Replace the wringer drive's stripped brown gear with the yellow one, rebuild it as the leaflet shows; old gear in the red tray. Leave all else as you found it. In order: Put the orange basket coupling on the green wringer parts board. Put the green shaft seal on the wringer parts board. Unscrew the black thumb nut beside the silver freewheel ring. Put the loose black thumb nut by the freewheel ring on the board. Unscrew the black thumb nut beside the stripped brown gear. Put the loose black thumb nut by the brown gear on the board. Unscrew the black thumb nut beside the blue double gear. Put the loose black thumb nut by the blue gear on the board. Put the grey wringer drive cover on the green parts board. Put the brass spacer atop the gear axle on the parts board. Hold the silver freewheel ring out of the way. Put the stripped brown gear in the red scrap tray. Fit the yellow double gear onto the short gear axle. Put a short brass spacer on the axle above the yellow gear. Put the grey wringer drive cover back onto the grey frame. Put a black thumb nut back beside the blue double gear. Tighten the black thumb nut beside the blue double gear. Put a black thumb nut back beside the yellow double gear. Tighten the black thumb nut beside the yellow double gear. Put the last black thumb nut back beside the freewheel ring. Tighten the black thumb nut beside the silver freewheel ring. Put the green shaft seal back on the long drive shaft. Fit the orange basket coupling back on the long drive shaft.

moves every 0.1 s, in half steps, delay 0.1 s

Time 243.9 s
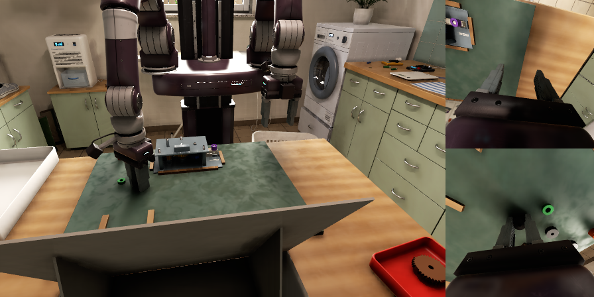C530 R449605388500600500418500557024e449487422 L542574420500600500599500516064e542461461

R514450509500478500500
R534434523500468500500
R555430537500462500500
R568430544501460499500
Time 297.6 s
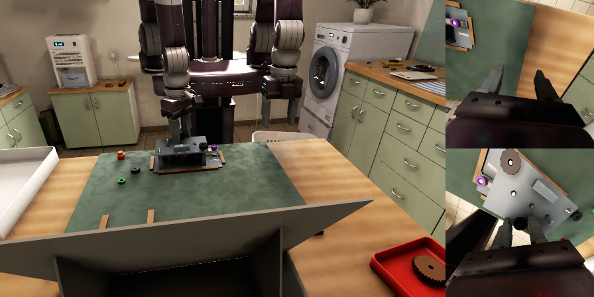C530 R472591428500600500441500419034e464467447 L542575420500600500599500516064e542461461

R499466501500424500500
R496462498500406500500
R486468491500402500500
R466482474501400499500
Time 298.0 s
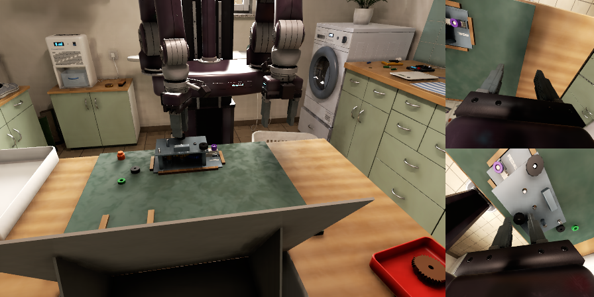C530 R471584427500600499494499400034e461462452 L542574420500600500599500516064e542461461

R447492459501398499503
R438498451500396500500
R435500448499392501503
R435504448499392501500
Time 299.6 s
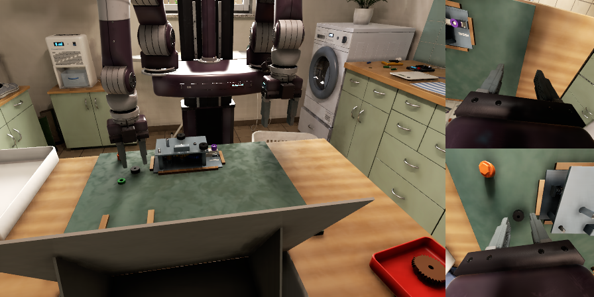C530 R442598404500600500593500536042e444476431 L542574420500600500599500516064e542461461

hold
hold
R497510503500500500493
R494524503500500500492
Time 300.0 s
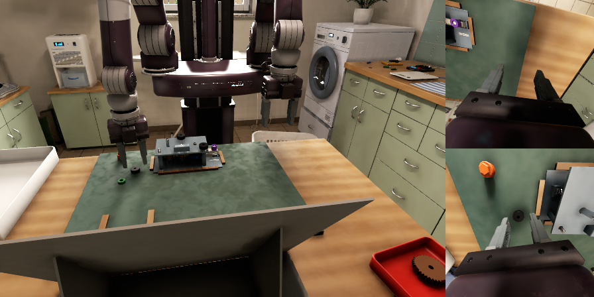C530 R442598404500600499593500536041e444477431 L542574420500600500599500516064e542461461

R497530503
R499526501
R500516503
R500508503
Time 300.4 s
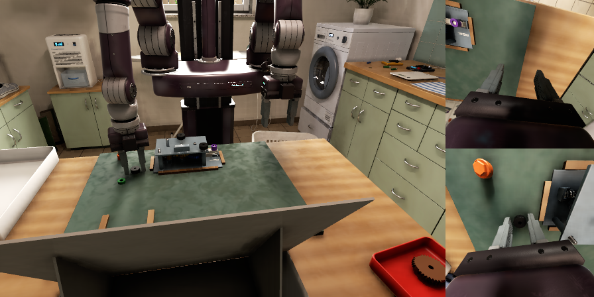C530 R441604404500600500593500536034e444481428 L542575420500600500599500516064e542461461

hold
hold
R501498501499500501466
hold
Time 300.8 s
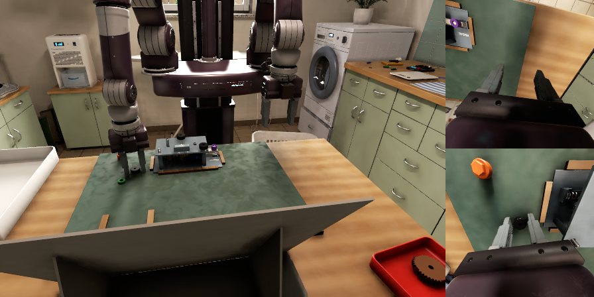C530 R441605404500600500593500536031e443482427 L542574420500600500599500516064e542461461

hold
hold
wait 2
R500482503500460500500
R503466503500420500500
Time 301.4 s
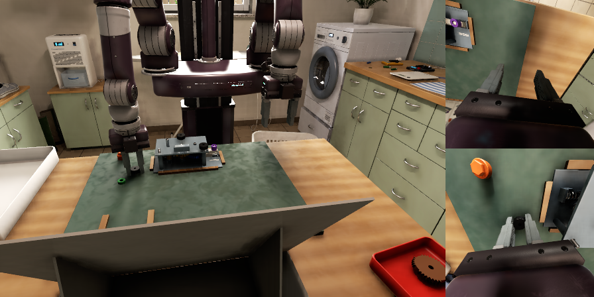C530 R441604404499600499588501547024e444481428 L542575420500600500599500516064e542461461

R510456505500402500500
R515454505500396500500
R520454504500394500500
R521454505500394500500
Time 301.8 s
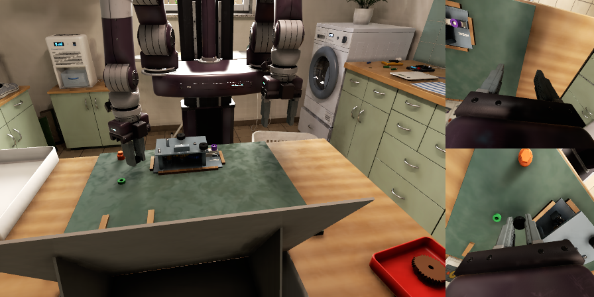C530 R444595405500600499532502595024e446474434 L542574420500600500599500516064e542461461

R524454506501394501500
R527456506501394501500
R531460507501394499500
R533466510501394499500
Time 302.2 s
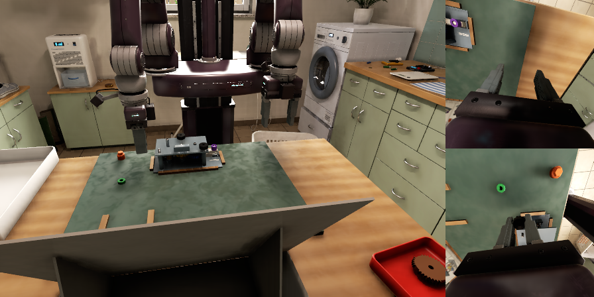C530 R449586406499600499463501593024e449468439 L542575420500600500599500516064e542461461

R538472509500394500500
R542480508500398500500
R538494509501414499500
R528506507501436499500
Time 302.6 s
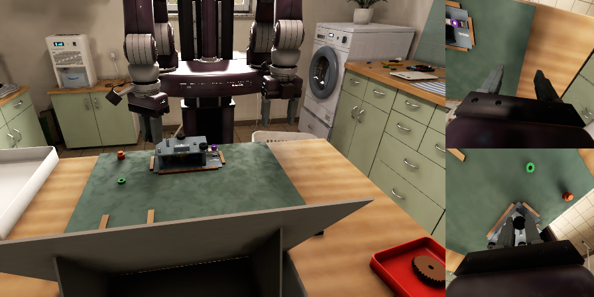C530 R458581407499600499406499535024e454465443 L542574420500600500599500516064e542461461

R514514504499464499500
R504514502
R500510503
R500504503
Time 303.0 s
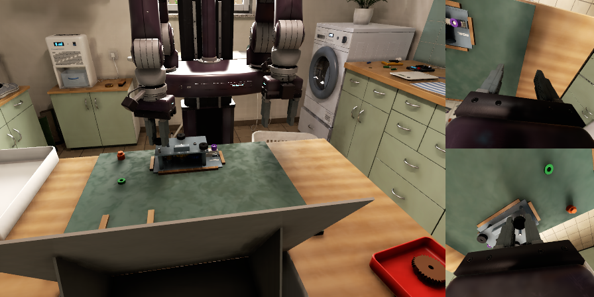C530 R460584408500600499402500520024e455466442 L542575420500600500599500516064e542461461

R500502503
hold
hold
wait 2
R497504503501488501500
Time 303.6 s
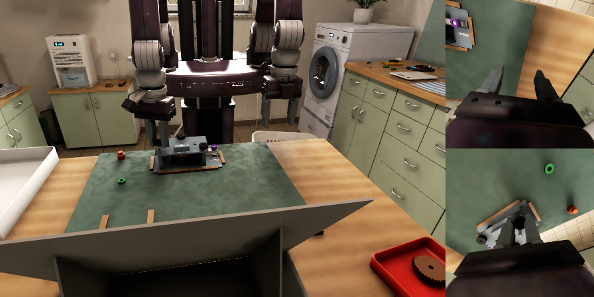C530 R460585408500600499402500520024e455467442 L542575420500600500599500516064e542461461

R494510503503476500500
R496510501501482499500
R499510501
R499514501
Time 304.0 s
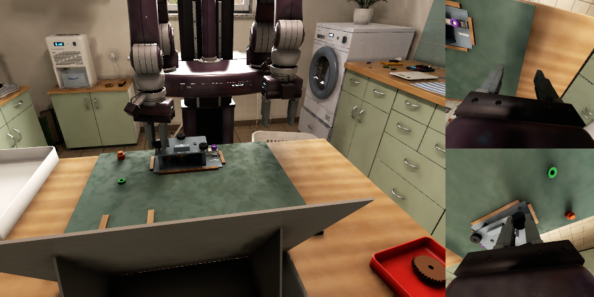C530 R459587408500600500400500509024e455468440 L542575420500600500599500516064e542461461

R500518503
R500518503
hold
hold
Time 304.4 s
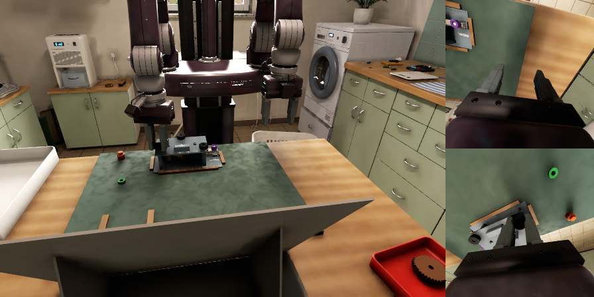C530 R459590408500600500400500509024e455470438 L542575420500600500599500516064e542461461

hold
hold
R500500500500546500504
R500500500500592500500
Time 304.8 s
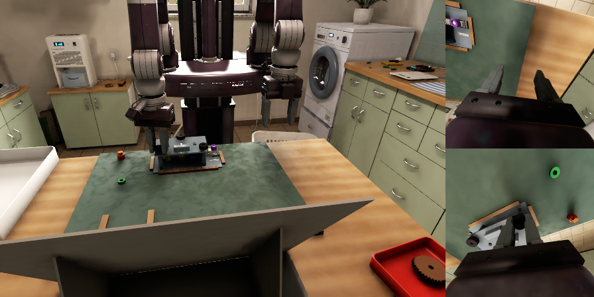C530 R459590408500600500401500513024e455470438 L542575420500600500599500516064e542461461

R500500500499610501500
R500500500500612503500
R499500501500614500500
R499500501500614500500
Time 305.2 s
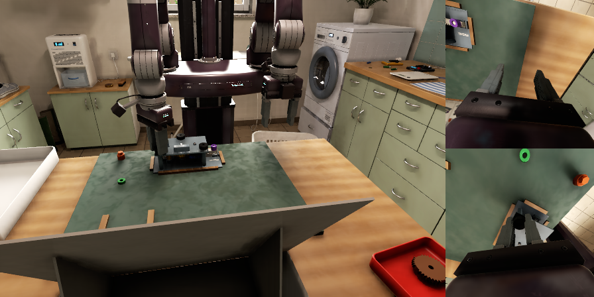C530 R459590408500600500432500574024e455470438 L542574420500600500599500516064e542461461

R499500501501612501500
R499500501501612501500
R499500501501612501500
R499500501501612501500
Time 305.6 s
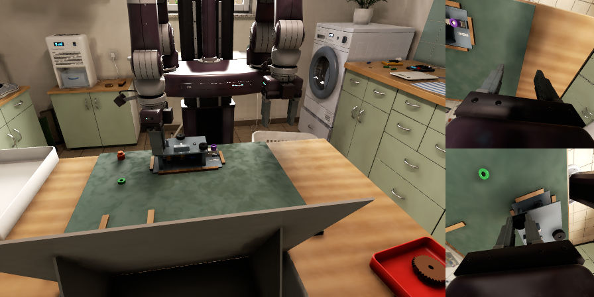C530 R459590408500600500509500600024e455470438 L542575420500600500599500516064e542461461

R500500503501612501500
R500500503501614501500
R500500503500612500500
R500500503500612500500
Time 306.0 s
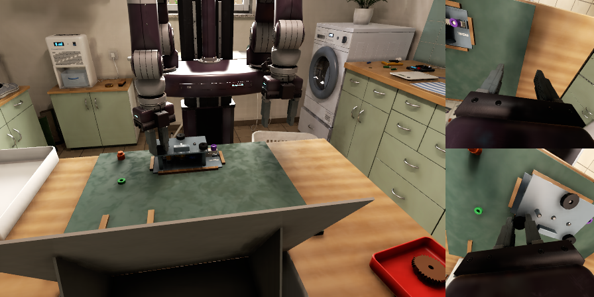C530 R459590407500600500580500560024e455470438 L542575420500600500599500516064e542461461

R500500503500612500500
R500500503500614500500
R500500503501614501500
R500500503501612501500
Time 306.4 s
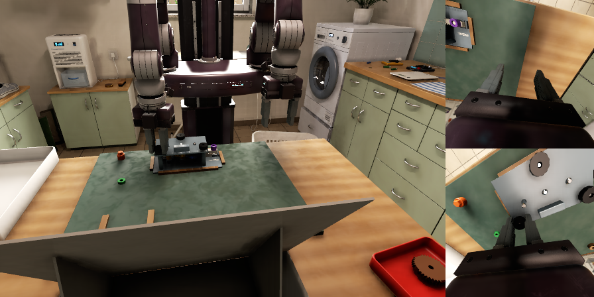C530 R459590407500600500598500482024e455470438 L542575420500600500599500516064e542461461

R500500503500612500500
R501500501500612500500
R501500501501612501500
R501500501501612501500
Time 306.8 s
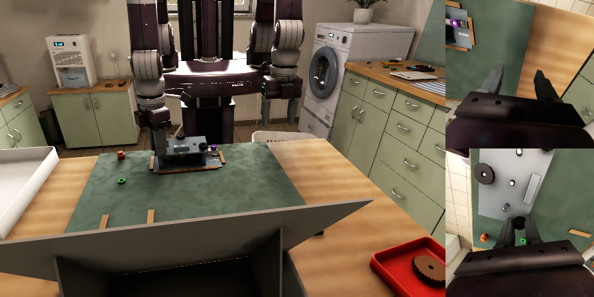C530 R459590407500600500553500415024e455470438 L542574420500600500599500516064e542461461

R501500501500612500500
R501500501499612501500
R501500501501612501500
R501500501501612501500
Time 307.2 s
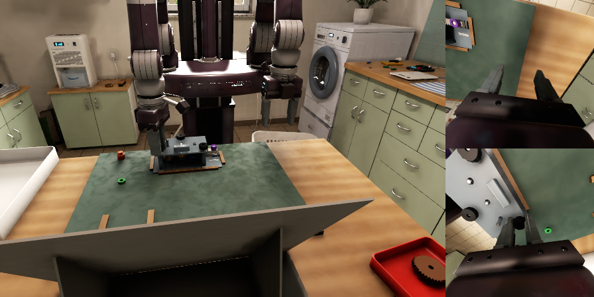C530 R459590408500600499474499404024e455470438 L542574420500600500599500516064e542461461

R501500501500612500500
R501500501500606500510
R501500501500568500508
R501500501500516500500
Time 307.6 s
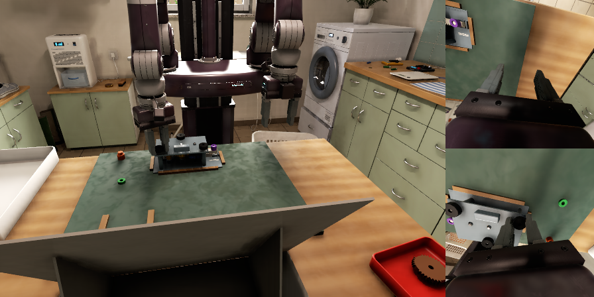C530 R459590408500600500412500453034e455470438 L542575420500600500599500516064e542461461

R500498503500458500500
R500496503500414500500
R500498503500392500500
R499498501500388500500
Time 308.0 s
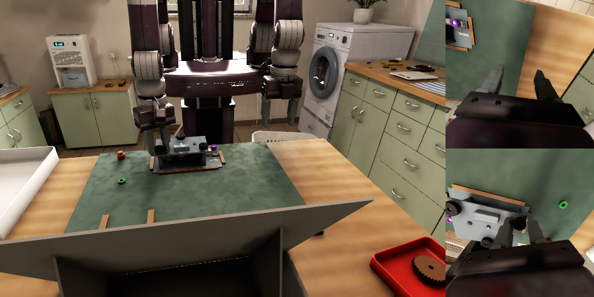C530 R459590408500600500431500427032e455470438 L542574420500600500599500516064e542461461

R499498501501390499500
R501498501500390497500
R501500501499390499500
R500498503500388500500
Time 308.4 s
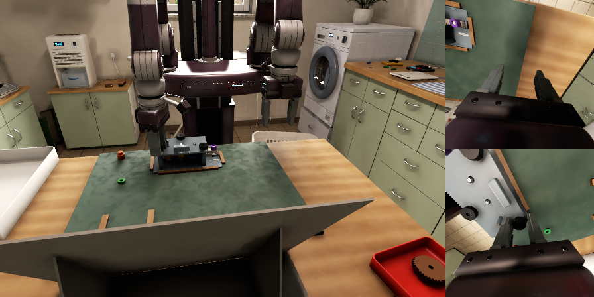C530 R459590408500600500507500400032e455470438 L542575420500600500599500516064e542461461

R500498503500388500500
R500498500500390500500
R499498501500390500500
R500498503501390499500
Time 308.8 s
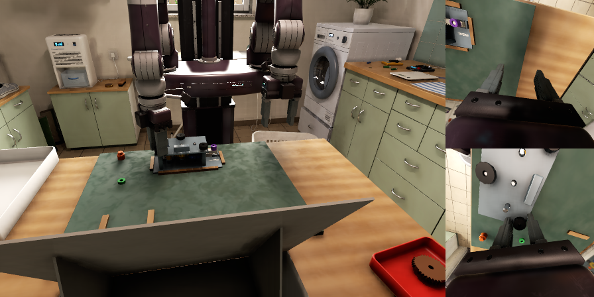C530 R459590407500600500572500430032e455470438 L542574420500600500599500516064e542461461

R500500503501390499500
R500500503500390500500
R500498503500390500500
R501498501500390500500
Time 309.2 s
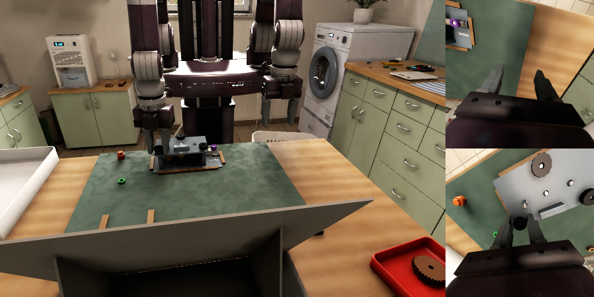C530 R459590408500600500600500505032e455470438 L542575420500600500599500516064e542461461

R501498501500390500500
R499498501500390500500
R499498501500388497500
R500498503500388497500
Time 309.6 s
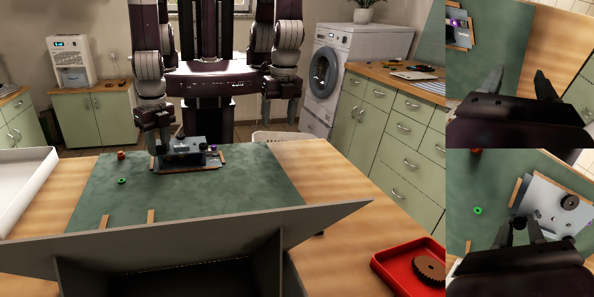C530 R459590408499600500564500577032e455470438 L542575420500600500599500516064e542461461

R500498503500390500500
R501498501499390501500
R501500501500388500500
R500500503500390500500
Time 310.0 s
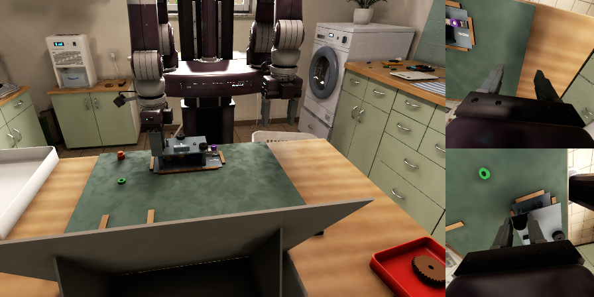C530 R459590408500600500476500597032e455470438 L542574420500600500599500516064e542461461

R499498501499390499500
R499498501499390499500
R500498503500390500500
R501498501500398500500
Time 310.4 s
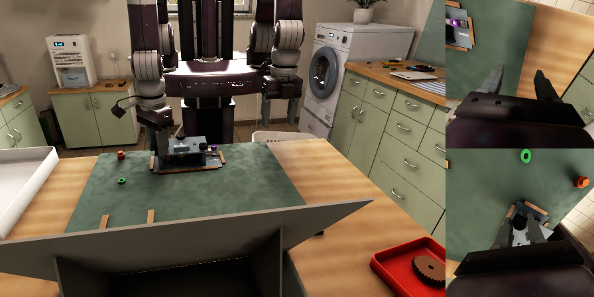C530 R459590408500600500412500548032e455470438 L542575420500600500599500516064e542461461

R501498501500436500500
R500498503500476500500
hold
hold
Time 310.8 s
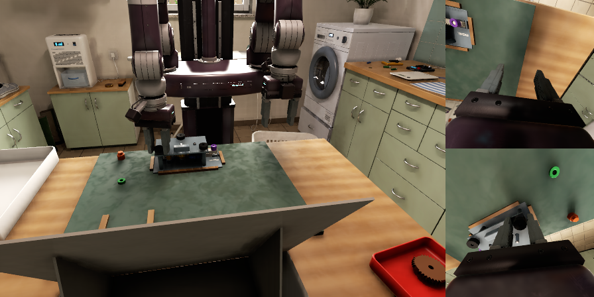C530 R459590408499600500401499510032e455470438 L542575420500600500599500516064e542461461

R499500501500502500487
hold
R501498501
hold
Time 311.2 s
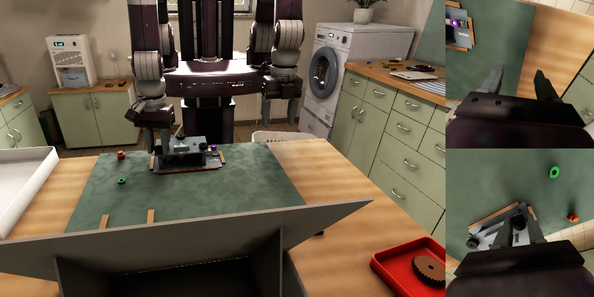C530 R459590408499600500401499511032e455470438 L542575420500600500599500516064e542461461

hold
hold
R499498501500506500500
R499498501500546500500
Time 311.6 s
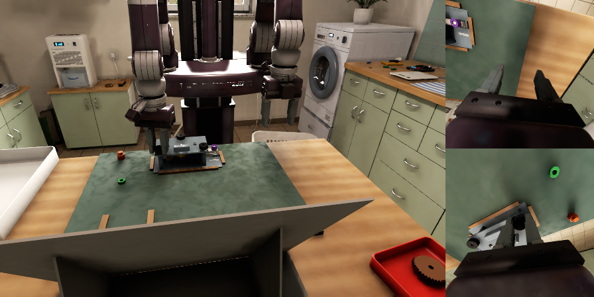C530 R459590408499600500401499511025e455470438 L542575420500600500599500516064e542461461

R500498503500588500493
R500498503500606500504
R500498503500610500500
R500498503499612501500
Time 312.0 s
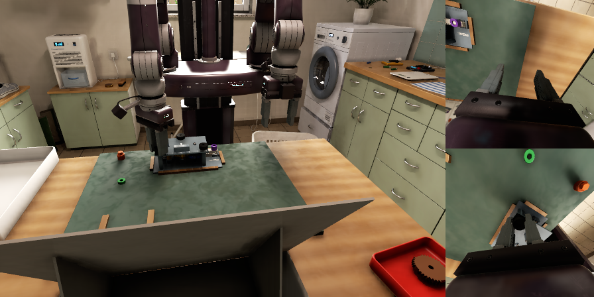C530 R459590408500600500427500568025e455470438 L542575420500600500599500516064e542461461

R501498501499610501500
R501498501500610500500
R501498501500610500500
R499498501500610500500
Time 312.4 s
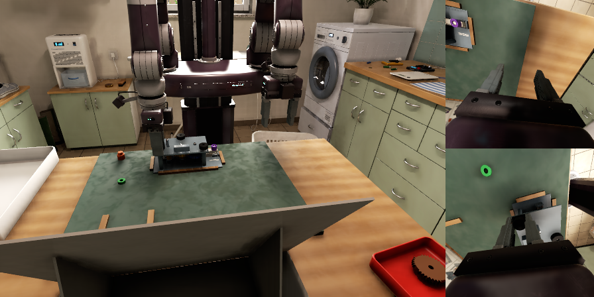C530 R459590408500600500501500600025e455470438 L542574420500600500599500516064e542461461

R499498501501610501500
R501498501501610501500
R501498501500612500500
R501498501500612500500
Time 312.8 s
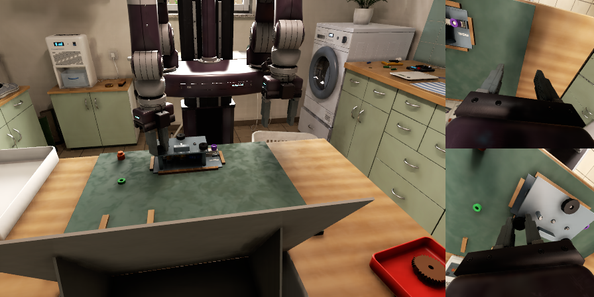C530 R459590408500600500580500559025e455470438 L542574420500600500599500516064e542461461

R500498500499612501500
R500498500499610501500
R500498500499610501500
R499498501500610500500
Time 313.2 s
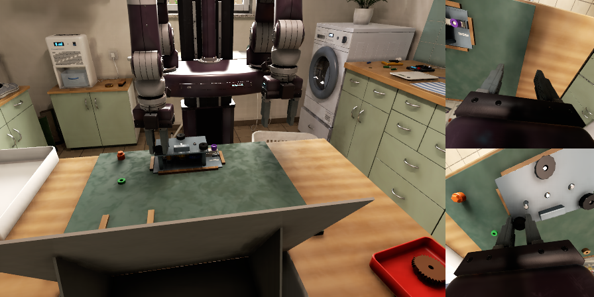C530 R459590408500600500600500491025e455470438 L542574420500600500599500516064e542461461

R499498501501610501500
R501498501501610501500
R501500501500610503500
R500500503499612501500
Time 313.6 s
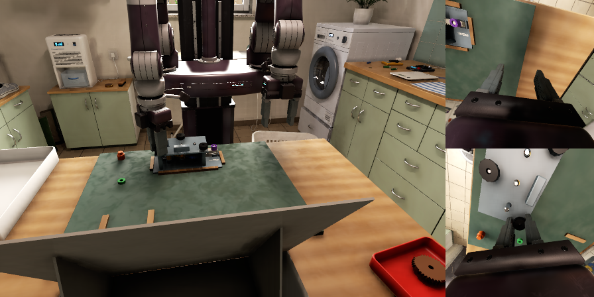C530 R459590408500600500553500415025e455470438 L542574420500600500599500516064e542461461

R500500503500612500500
R500498503500610500500
R500498503500610500500
R501500501501612501500
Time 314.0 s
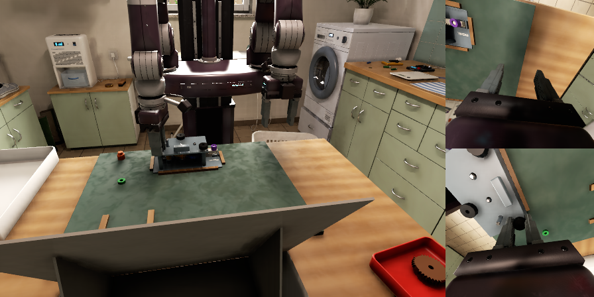C530 R459590408500600500483500401025e455470438 L542575420500600500599500516064e542461461

R501498501501612501500
R500498503500610500500
R500498503500602500510
R500498503500566500507
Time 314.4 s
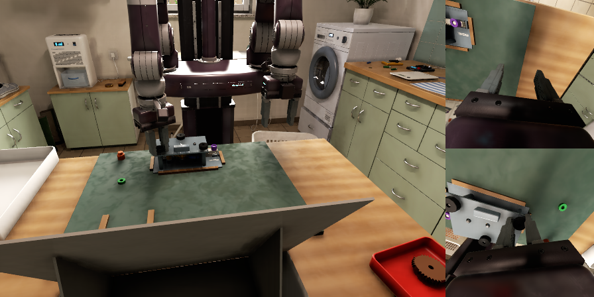C530 R459590408500600500416500446025e455470438 L542575420500600500599500516064e542461461

hold
hold
R500500500500492500500
R500500500500454500500
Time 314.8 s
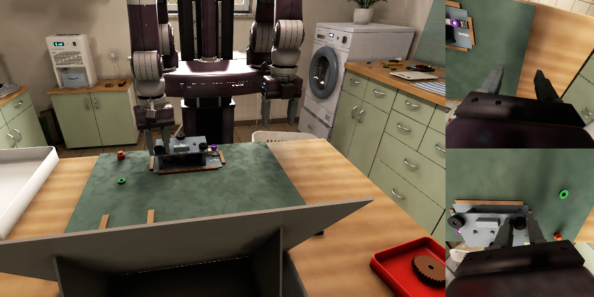C530 R459591408500600500408500461032e455470438 L542574420500600500599500516064e542461461

R501498501500412500500
R500498503500392500500
R500498503499390499500
R500498503499390499500
